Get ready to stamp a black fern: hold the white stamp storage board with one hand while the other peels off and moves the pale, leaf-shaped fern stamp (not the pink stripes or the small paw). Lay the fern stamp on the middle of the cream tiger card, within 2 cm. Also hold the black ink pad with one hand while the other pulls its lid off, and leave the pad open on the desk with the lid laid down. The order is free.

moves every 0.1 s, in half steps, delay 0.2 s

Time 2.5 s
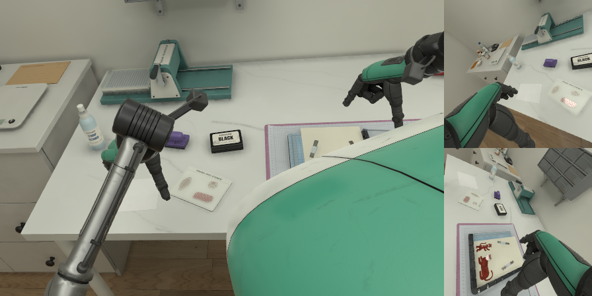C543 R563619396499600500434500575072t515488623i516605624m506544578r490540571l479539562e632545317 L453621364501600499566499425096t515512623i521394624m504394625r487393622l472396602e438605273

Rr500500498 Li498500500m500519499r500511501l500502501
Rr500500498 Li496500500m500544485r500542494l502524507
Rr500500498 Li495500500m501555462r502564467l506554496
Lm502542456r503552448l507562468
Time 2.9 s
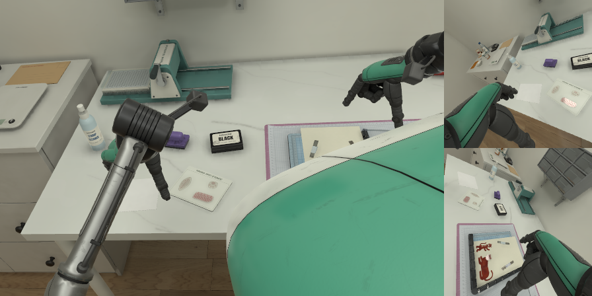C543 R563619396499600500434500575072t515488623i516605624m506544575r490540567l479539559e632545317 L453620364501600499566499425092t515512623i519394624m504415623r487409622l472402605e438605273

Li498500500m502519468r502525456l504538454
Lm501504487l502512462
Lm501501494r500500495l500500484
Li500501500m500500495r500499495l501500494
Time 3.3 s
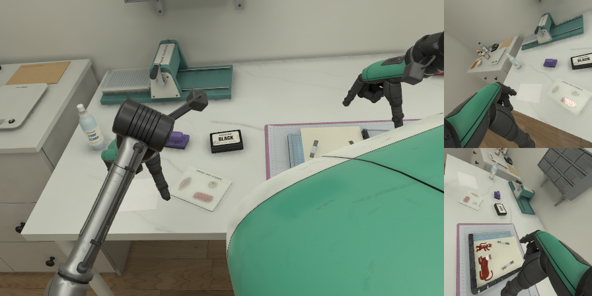C543 R563619396499600500434500575072t515488623i516605624m506544575r490540566l479539559e632545317 L453620364501600499566499425072t515512623i516395624m506456579r490461571l478461565e438605273

R489502504498502501500t500506501i500495501 L503502505503502496500t500494501i500506501e497496499
R471506514499508503500t500511501i500489501 L509504516506504494500t500489501i500511501e494490497
R447512525497514504500t500508501i500492501 L515510526510506490500t500488501i499509501e497496499
R429516533496518505500t500506500i500494500 L521514537514506483500t500494500i500507500e505510502
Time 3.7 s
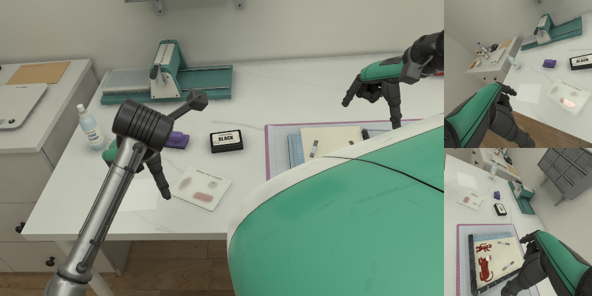C543 R559620398498600499437500577060t515496624i516597625m506544575r490540566l479539559e630544320 L454621366503600502564500423059t515504624i516404625m506456574r490460567l479461559e437604273

R414518539495520507500t500506501i500494501m500500499 L525518545518508479500t500494500i500505500e511522503
R408520545496522509500t500515501i500484501m500500497r500501498l500501498 L530518550519510476500t500493501i500508501r500500499
R402522546496524509500t500501500i499500500m500499500r500501500l500500501 L531520551520510475500t501479500i501520500m500500497r500500497l500499498
R399522545497526511500m500500501l500500501e418498578 L531520551520510475500t500499500i500499500m500500501r500500499l500500501
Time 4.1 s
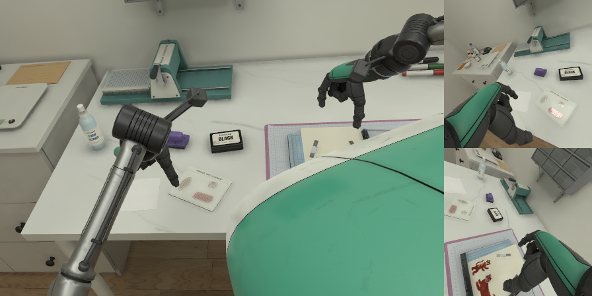C543 R544623405494600495447501585048t515503625i516589626m506544574r490540566l479539559e618540335 L460624375517598511560499420049t515497624i515410625m506456574r490460566l479461559e440608274

R399522545497526511500r500500501 L531522551520512475500m500500501l500500501
R399522545497524511500e418516567 L531520551519512476500r500500501
R399522545499524510500e418526562 L531524551518510474500t499505500
R401522544500526512500e424538556 L530522554518510474500
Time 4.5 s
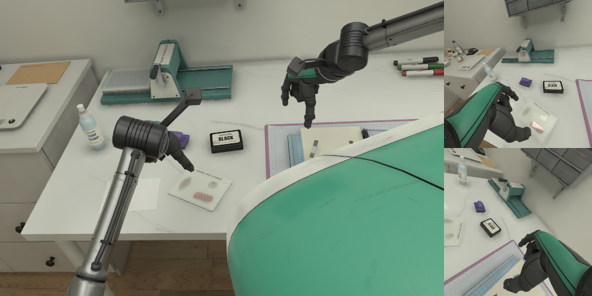C543 R523628414487599493463501593053t515501624i515593625m506544575r490541566l479539560e600541351 L467628386536591522553499415047t515495625i515410625m506456574r490460566l479461560e444613276

R401520544500526512500e426548553 L530522554517510472500t500501500
R402520546500526512500e427556550 L532522553517510472500
R409518542500522512500e431554541 L529520548516508475500e524496519
R423516534500520509500e439550530 L525518541513508479500e517486518
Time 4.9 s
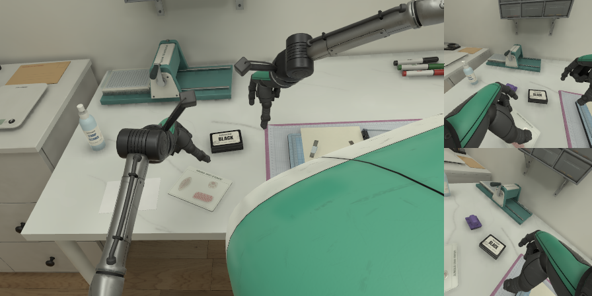C543 R500634425478597495483501598053t515500624i515593625m506544575r490540566l479539560e584550363 L475633399557577528546499411049t515497625i515409625m506456574r490460566l479461560e451616280

R440512524501516506500e453544522 L518512531509506483500e514486517
R457508517501512506500e469534515 L513508523508504489500e512490514
R476504511e482522508 L507504512505502493500e507494508
R491500505e493510504
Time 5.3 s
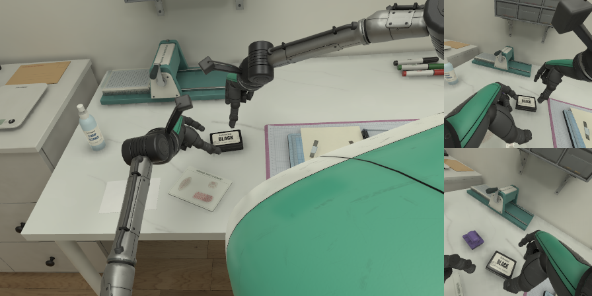C543 R488636430473596497493501600053t515500624i515593625m506544575r490540566l479539560e574560368 L479636405566569530542500409049t515497625i515409625m506456574r490460566l479461560e455613284

hold
L502500499
hold
hold
R500502500 L500502500
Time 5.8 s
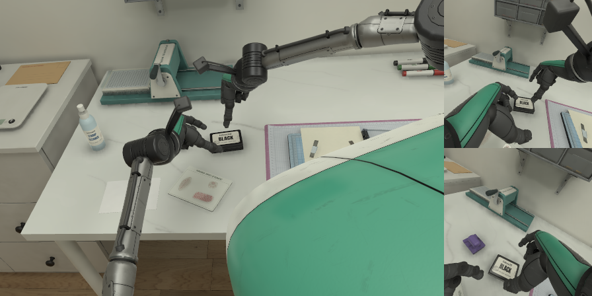C543 R488636430473596498493500600053t515500624i515593625m506544575r490540566l479539560e573561368 L479636406567568531542500409049t515497625i515409625m506456574r490460566l479461560e455613284

R500516500e497512504 L500514500e509528504
R498536501e498530508 L500536500e513562507
R498556501499500498500e498544513 L500558500497500499500e513586507
R498560501e500548512 L499560503e511590508
R500552500e504546511 L501552502e509586509
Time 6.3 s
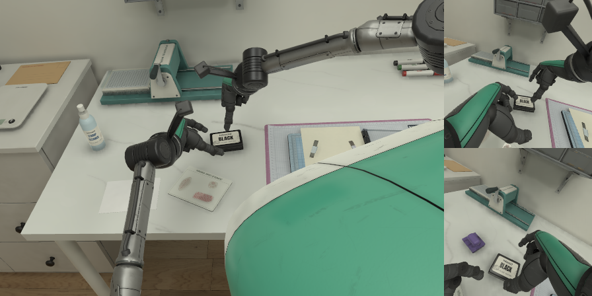C543 R488642430473596498493500600053t515500624i515593625m506544575r490540566l479539560e573566370 L480641405567568530542499409049t515497625i515409625m506456574r490460566l479461560e458623285

R502540499e507546512 L500540500e505580509
R502530499e510544510 L502530499e505576509
R502518499e514540508 L502518499e504574511
R502500499501500502500e514522504 L502502499501500502500e508550509
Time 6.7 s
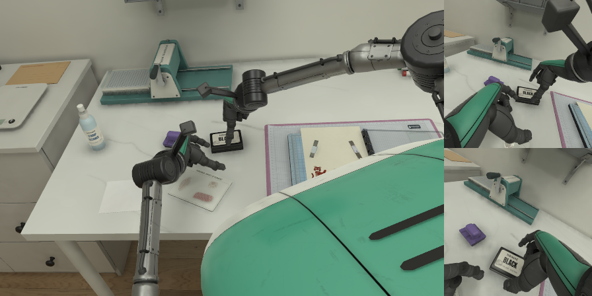C543 R487653431473596497493501600053t515500624i515593625m506544575r490540566l479539560e574576372 L479652406567568530542499409049t515497625i515409625m506456574r490460566l479461560e459641286

L502492499e507520505
Le507496501
hold
R499504498 L499506498500500500500
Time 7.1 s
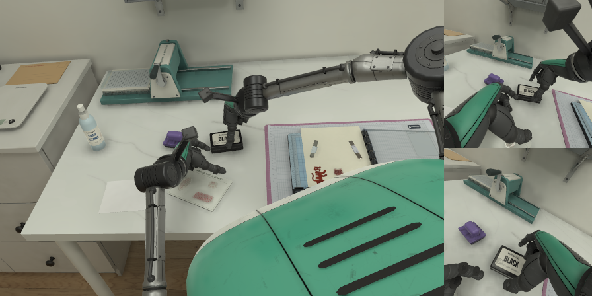C543 R487653431472596498493500600053t515500624i515593625m506544575r490540566l479539560e576579372 L479652406566568531542500409049t515497625i515409625m506456574r490460566l479461560e460647288

R498506501 L498506501
R496510500 L498502505
R492516498 L500498512e493484508
R490524499 L500498521e488472511
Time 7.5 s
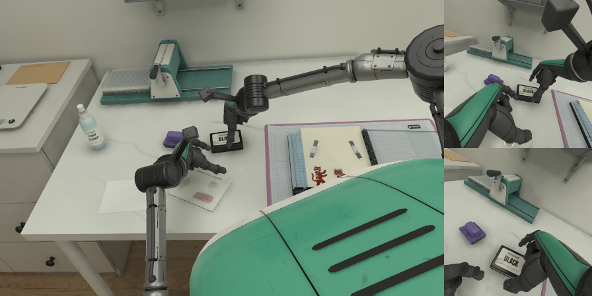C543 R487654431473596498493500600053t515500624i515593625m506544575r490540566l479539560e575579372 L479653406566568531542500409049t515497625i515409625m506456574r490460566l479461560e461647288

R491528500 L497498527e486466517
R496526500 L495498528e494466517
R499522498 L496498525502500499500e498468517
R499512498 L497496520e501472513
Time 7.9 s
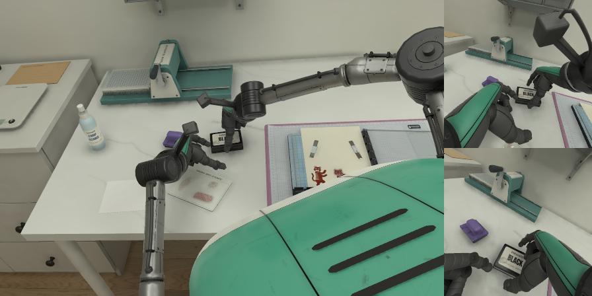C543 R485659430473596498493500600053t515500624i515593625m506544575r490540566l479539560e572581373 L479653410566568530542500409049t515497625i515409625m506456574r490460566l479461560e458640291

R502508499 L501498513e500480509
R502506499
L499500503
hold
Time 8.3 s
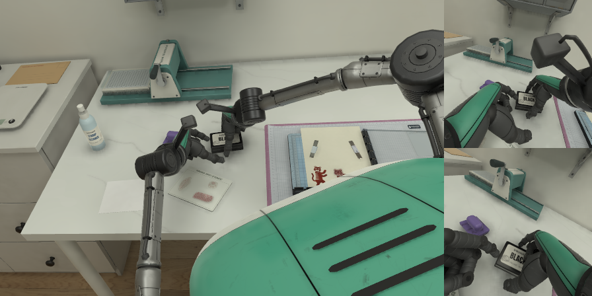C543 R486662430473596498493500600053t515500624i515593625m506544575r490540566l479539560e572581374 L479652414567568531542500409049t515497625i515409625m506456574r490460566l479461560e459636294

hold
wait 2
R500500500
R500504500
R500506500
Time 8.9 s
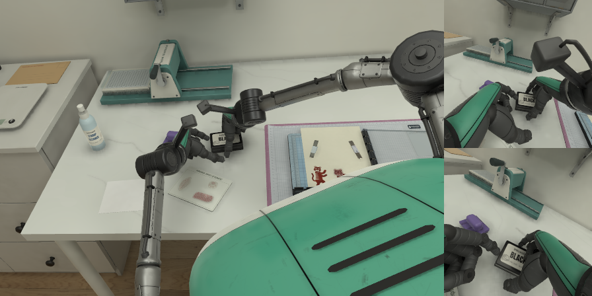C543 R485662430473596498493500600053t515500624i515593625m506544575r490540566l479539560e572581374 L479653415567568531542500409049t515497625i515409625m506456574r490460566l479461560e459636294

R500506500
R500500500
hold
hold
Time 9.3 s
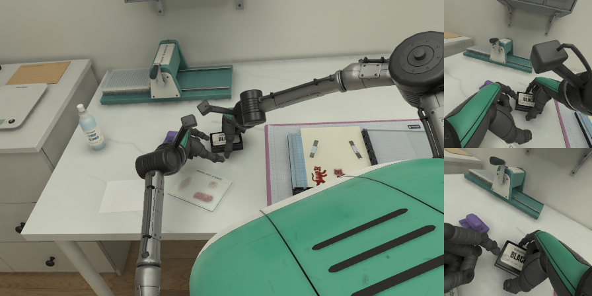C543 R485663430473596498493500600053t515500624i515593625m506544575r490540566l479539560e571582374 L479653414567568531542500409049t515497625i515409625m506456574r490460566l479461560e459636294

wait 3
Rt499502500i500498500
Rt499505500i500495500
Rt500505500
Rt500505500i500495500
R502500499t500505500i500495500
Rt500505500i500495500
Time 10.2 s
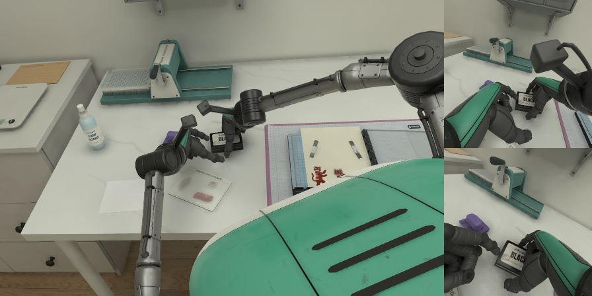C543 R485663430473596498493500600048t515503624i515589625m506544575r490540566l479539560e571582374 L479653414567568531542500409049t515497625i515409625m506456574r490460566l479461560e459636294

Rt500505500i500495500
Rt499505500i500495500
Rt499505500i500495500
Ri500495500
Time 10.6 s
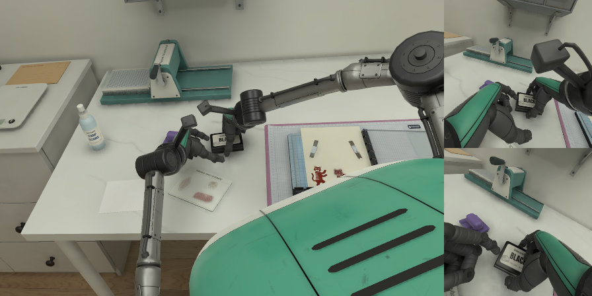C543 R486662430473596498493500600041t516507624i515583625m506544575r490540566l479539560e572581374 L479653414567568531542500409049t515497625i515409625m506456574r490460566l479461560e459636294

Rt500505500
Rt501524497i502477496m500500497r500500498l500500498
R500500500t503542490i505461488r500500497l501500497
Rt504550485i507454482m500500497
Rm500500497r500500497l501501497
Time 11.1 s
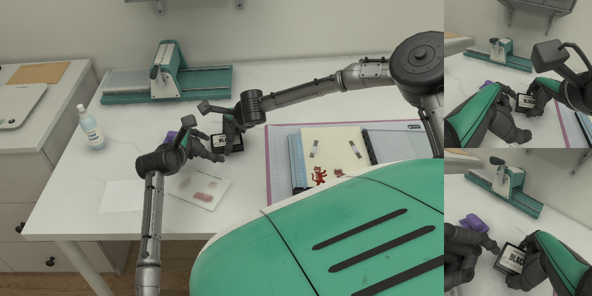C543 R486662430473596498493500600036t515510624i514579625m506544572r490540565l479539558e572581374 L479653414567568531542500409049t515497625i515409625m506456574r490460566l479461560e459636294

R500496500t504551483i508452480m500500497r500500497
R500492500m500500497l501500498
R502490495500496500500t504549483m500500497r500500497l500500498
R503490489500490500500
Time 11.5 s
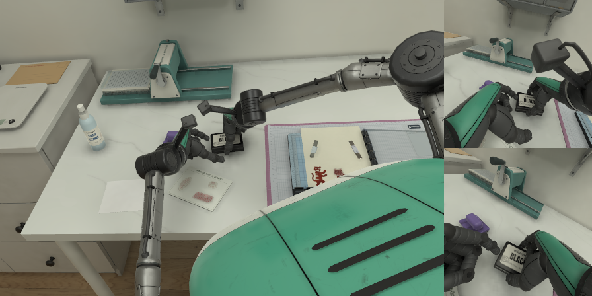C543 R486662430473596498492500600034t515514624i514582625m506544568r490540561l479540555e572581374 L479653415567568531542500409049t515497625i515409625m506456574r490460566l479461560e459636294

R507494484500482500500t504546484i508448479m500500497r500501497l500500498
R510496481500474500500
R511498475500468500500i508447479m500500497r500501498l500501498
R510500474500466500500
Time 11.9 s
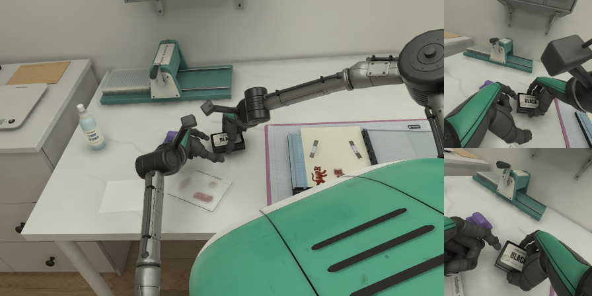C543 R487661427473596495481500598033t515515624i515582625m506544565r490541558l479540553e576581373 L478653415567568531542500409049t515497625i515409625m506456574r490460566l479461560e459636294

R510500476500468500500m500501498r500501498
R509502479500474500500
R507504484498482501500
R505506488498488501500
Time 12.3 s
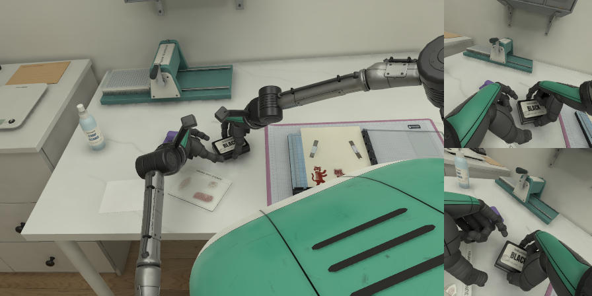C543 R489661422475596489459500591034t515515624i515582624m506545563r490542557l478541551e583583373 L479653415567568531542500409049t515497625i515409625m506456574r490460566l479461560e459636294

R503508494
R503512496500498500500
R502512499
R502516499
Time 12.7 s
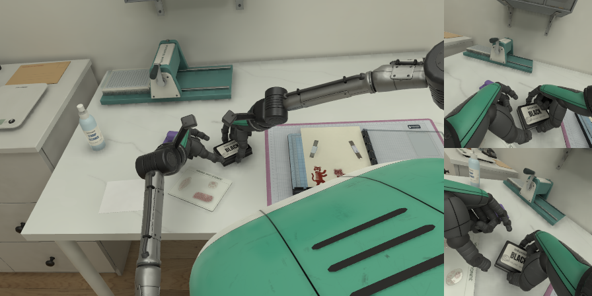C543 R489662421475596487454500589034t515515624i515582624m506545563r490542556l478541551e585584373 L479652414567568531542500409049t515497625i515409625m506456574r490460566l479461560e459636294

R500522500
R502526499
R502528499t505547483i507449481r499501499l500501499
hold
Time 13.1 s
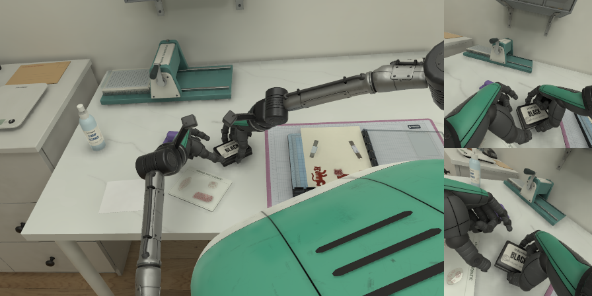C543 R490662420475596487454500589033t515515624i515583624m506545563r490542556l478541551e584584373 L479652414567568531542500409049t515497625i515409625m506456574r490460566l479461560e459636294

hold
hold
L506510506
L512518509e502498503
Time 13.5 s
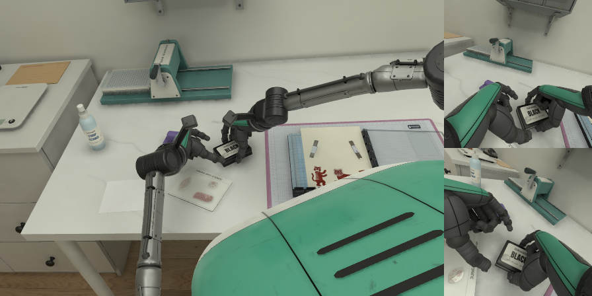C543 R489663420475596486454501589033t515516624i515584624m506545563r490543556l478542550e584584373 L479652414567568531542500409049t515497625i515409625m506456574r490460566l479461560e459636294

L519526513e502494503
L517526514500498500500e500492504
L514524513e502494503
L509520509e502494503
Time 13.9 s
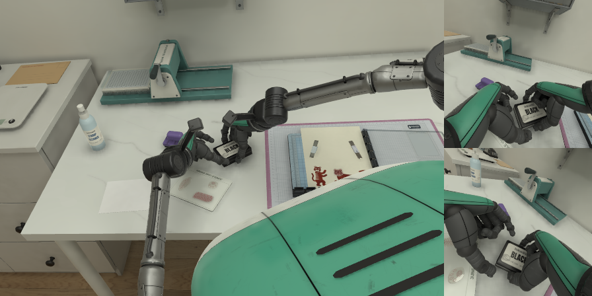C543 R489662420475596486454501589033t514516624i515584624m506545563r490543556l478542550e584584373 L482657416566568531542500409049t515497625i515409625m506456574r490460566l479461560e459635294

L506514506e502494503
L503508505e499494503
L502506503498500501500
hold
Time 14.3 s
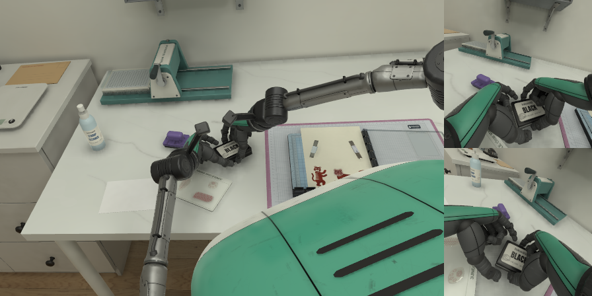C543 R489662420475596486454501589033t514516624i515584624m506545563r490543556l478542550e584584373 L484659417566568532543500410049t515497625i515409625m506456574r490460566l479461560e460634295

hold
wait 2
L497504506
hold
hold
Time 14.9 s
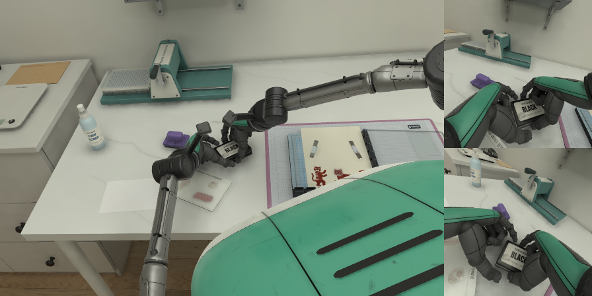C543 R489662420475596486454501589033t514516624i515584624m506545563r490543556l478542550e584584373 L484660417566568531543500410049t515497625i515409625m506456574r490460566l479461560e460633295

hold
Lt500498500i500503500
Lt500496500i500505500
Li500505500
Lt500496500i500505500
Lt500497500i500505500
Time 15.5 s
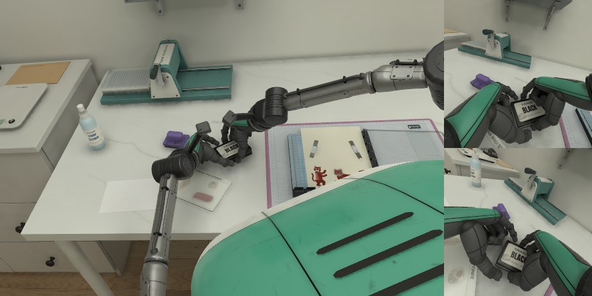C543 R489662420475596486454501589033t514516624i515584624m506545563r490543556l478542550e584584373 L484660417566568531543500410045t515494625i515413625m506456574r490460566l479461560e460633295

Lt500497500i499500500
Lt500497500i500499500
Lt500497500
Lt500497500
Lt500497500
Lt500497500
Lt500497500
hold
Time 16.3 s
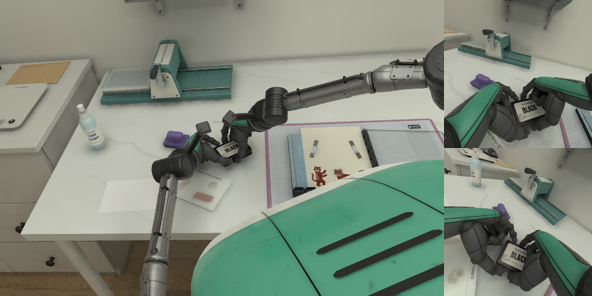C543 R489662420475596486454501589033t514516624i515584624m506545563r490543556l478542550e584584373 L484660417566568531543500410035t515486625i515415625m506456574r490460566l479461560e460633295

Lt501485498i501518499m500500499r500500499l500500499
Lt503466492i503536493m500500497r500500497l501500497
Lt504453483i505549485
Lm500500497r500500497
Lt505452481i506549482m500500497r500500497l501500497
Lm500500497
L496506505499500498500t506455482m500500497r500500497
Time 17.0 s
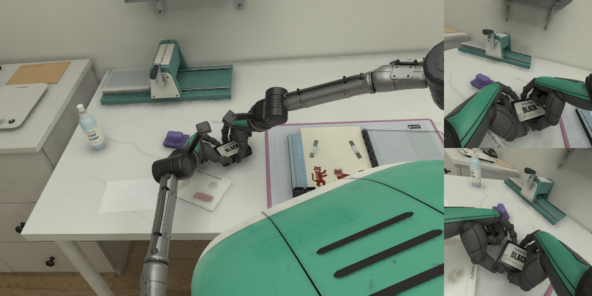C543 R490663420475596487454501589033t516517624i514585624m506545563r490543556l478542550e584584373 L484659417566568532543501410026t515479624i516420625m506456570r490460561l479461556e460633295

L495506503500500496500i506545483m500500497r500499497l500500498
L495502503e489498497
L497498502502498495500m500500497r500499498l500499498e485496497
L497494502502498495500e486496496
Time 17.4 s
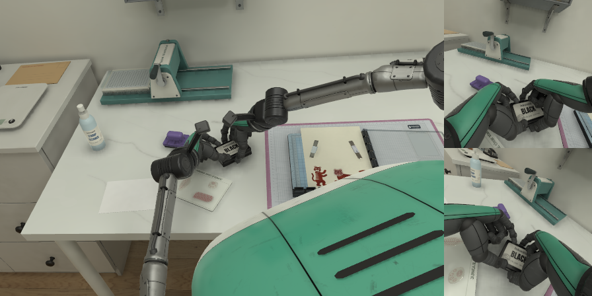C543 R489663420475596486454501589033t515517624i515585624m506545563r490543556l478542550e584584373 L484658417567567532543501410024t516477624i514421625m506456567r490460559l479461553e459633295

L497492502502500495500m500500497r500499498e492496498
Le495496498
L495494503501500497500m500499498l500499499
Lr499499499
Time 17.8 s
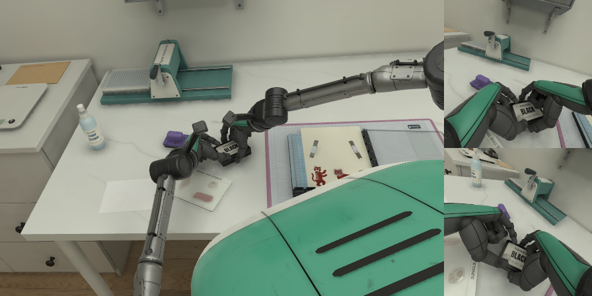C543 R489662420475596486453500588033t515517624i515585624m506545563r490543556l478542550e584584373 L484658417569565533543500410024t515477624i513421625m506456564r490459557l479460552e457632295

hold
hold
R504530503 L497490502
R504532503 L497486502
hold
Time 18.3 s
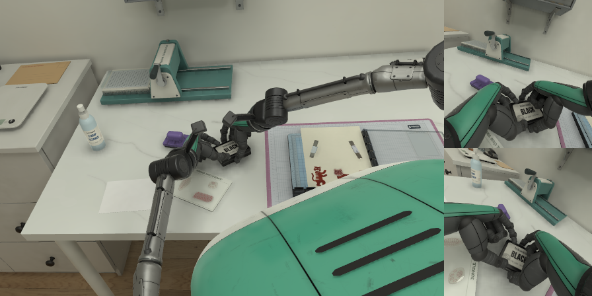C543 R489662420475596487454500589033t516517624i515585624m506545563r490543556l478542550e584584373 L484657417569564533543500410024t515477624i513421625m506455562r490458556l478459551e457632295

Lt504463485i507542486r500499499l500499499
Lt503470489i506535490
Lt503473491i505532492
Lr500499500
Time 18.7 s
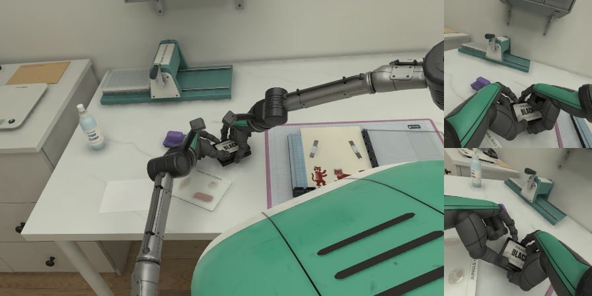C543 R489663420475596486454501589033t516517624i515585624m506545563r490543556l478542550e584584373 L484656417569564533543500410024t515478624i516422625m506455562r490457555l478458550e457632295

L500502504
R504524503t502524495i503471496 Lt502479494i501524495
R504512503t501500500i500499500 Lt501482496i500520496
R504504503t500499500i500501500 Lt501484496i500519496
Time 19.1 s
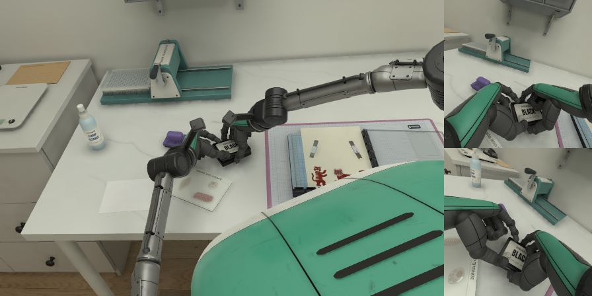C543 R489663420475596486454501589033t516517624i515585624m506545563r490543556l478542550e584584373 L484656417569564533543500410025t515478624i516422625m506455562r490457555l478458550e457632295

R503500501t500499500i500502500
R502496499t499498500i500501500
Rt499498500i500502500 L499500498t502480495i503521496
R500490500t499489500i500507500m500499504r500499504l500499503 L499498498t502475493i503525494e492494498
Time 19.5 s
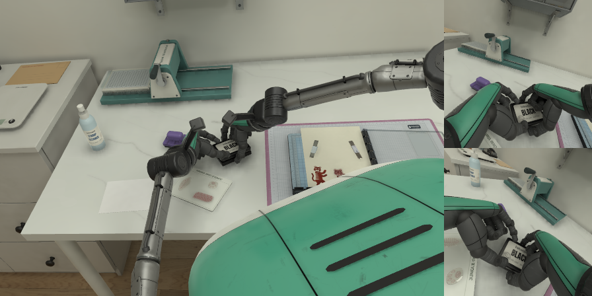C543 R490662420476596487454501589037t517514624i515588624m506545563r490543556l478542550e585584372 L484656418569564533543500410025t515479624i515423625m506455562r490457556l478458550e457632295

R501482502t499485500i500511501m500500506 L499494498t503471490i504530491e487490498
R505464504t499488500i500507501m500500506r500498507l501498506 L499486498502500499500t503466488i503535489e487490498
R513446507i500501500m500500506r500499504l501499503 L498478497501500497500t504462485i504539486e487488498
R521434509i501496500m500499505 L492474486501502497500t505458482i504543482e475490489
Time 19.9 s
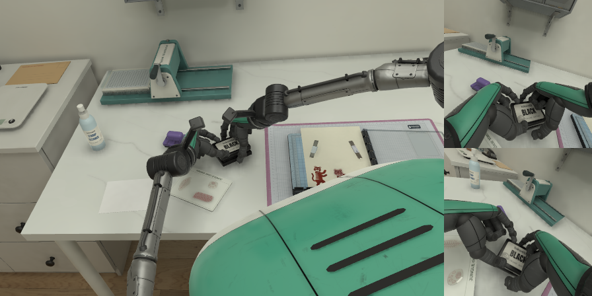C543 R490658421475596487454500589055t515501624i515598625m506545568r490541560l478540554e586583372 L484654417569564533543500410025t515479624i517423626m506455562r490457556l478458550e455630294

R525432511i500496500m500499504r500500502l501499503 L486478471500504500500e458496478
R523440512 L489484449499512503500i508542483e443504463
R519456510m500500501r500500502 L498492428497522504500i505543483e440514454
R513474507m500500501r500500502l500500502 L507498411497530504500e443522447
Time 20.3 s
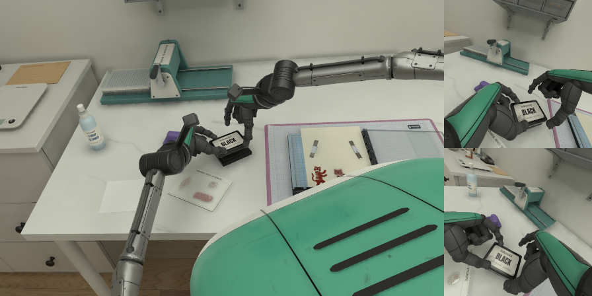C543 R495645423475596487454500589054t515500624i515594625m506543573r490541564l479539558e592581369 L482650412570564531540500408025t516479624i516423625m506455562r490457556l478458550e447629290

L517504403497534504500
L520510401498536505500
L525518401498536505500
L524526413498534505500
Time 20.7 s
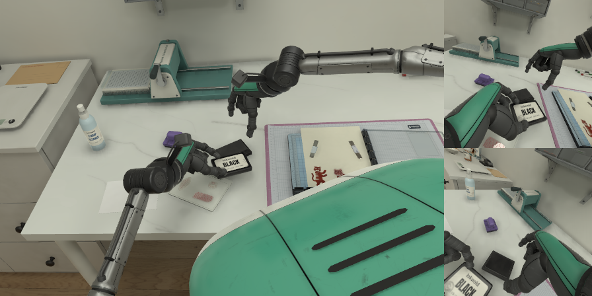C543 R496641424475596487454500589054t515500624i515593625m506543574r490541566l479539560e594581369 L485651389573567512516500401025t516479624i515423625m506455562r490457556l478458550e436634279

L522530428498530505500
L516532450499522503500
L508532470
L504526486
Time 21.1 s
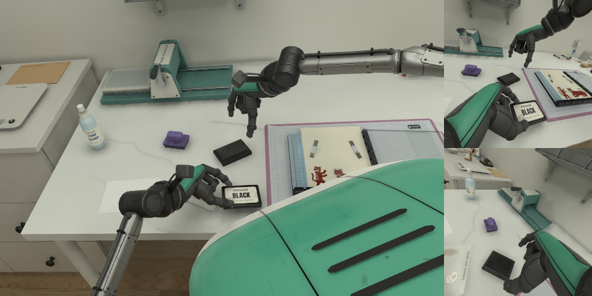C543 R496641424475596487454500589054t515500624i515593625m506543574r490541566l479539560e594581369 L489657375572569499498500400025t516479624i515423625m506455562r490457556l478458550e432639271

L503516496
L502510499
L502506499
L500504500
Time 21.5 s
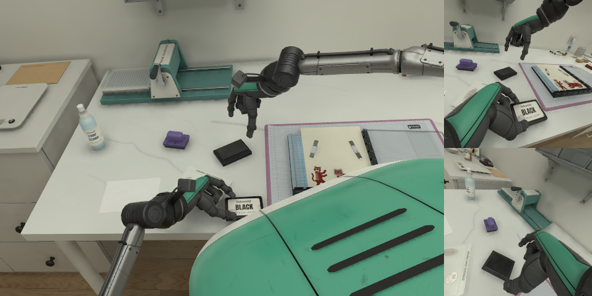C543 R496641424475596487454500589054t515500624i515593625m506543574r490541566l479539560e594581369 L489660374572569498497500400025t516479624i515423625m506455562r490457556l478458550e433641270

L500502500
hold
hold
hold
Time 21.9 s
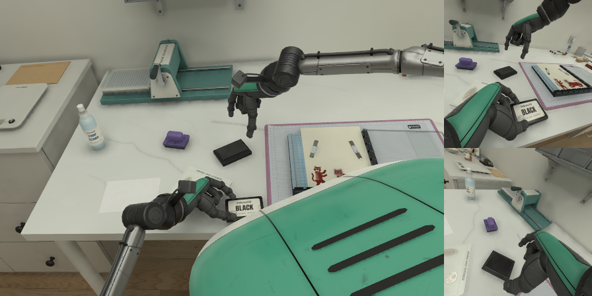C543 R496641424475596487454500589054t515500624i515593625m506543574r490541566l479539560e594581369 L489661374572569498497500400025t516479624i515423625m506455562r490457556l478458550e433642269

hold
L503498496
hold
L501498497
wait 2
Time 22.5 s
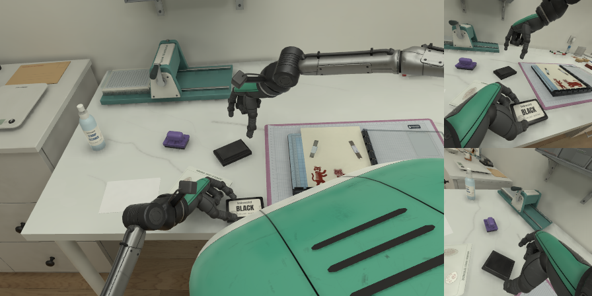C543 R496641424475596487454500589054t515500624i515594625m506543574r490541566l479539560e594581369 L489660374572569498497500400025t516479624i515423625m506455562r490457556l478458550e432642269

hold
Ri500501500
Rt500496501i500505500
Rt500492500i500509499
Rt500490499i500510499
Rt500492499
Ri501503499
hold
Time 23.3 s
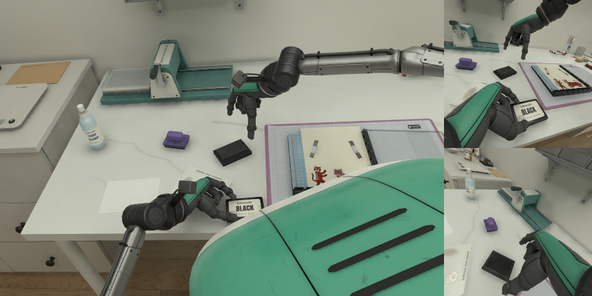C543 R496641424475596487454500589067t515491624i515604624m506543574r490541566l479539560e594581369 L489660374572569498497500400025t516479624i515423625m506455562r490457556l478458550e432642269

hold
Ri500501500
hold
hold
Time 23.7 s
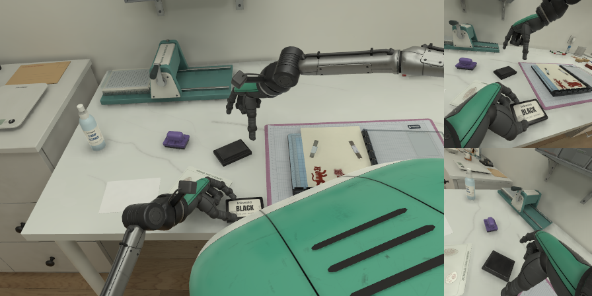C543 R496641424475596487454500589072t515488623i515606623m506543574r490541566l479539560e594581369 L489660374572569498497500400025t516479624i515423625m506455562r490457556l478458550e432642269

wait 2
Rt500507502i500492502
Rt500513502i500487502 Lt502469490i504533491m500500502r500501502l500501501
Rt500515501i499484498 Lt499496500i501508500m500502507r500501504l501502505
Rt500512497i500488494 Lt499518500i500487500m500501507r500502508l501503507
